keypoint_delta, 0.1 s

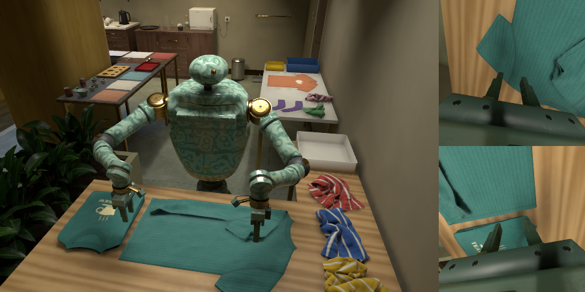R -362 841 881, 0 100 -1, -16 -1 -99, 44. L 134 843 773, -3 97 -26, 15 26 95, 36. Base. Camera 1801, 0 51 86, 100 0 0

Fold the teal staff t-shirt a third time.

R500523500501500500501500500 L500523500500499500500499500 B500500500
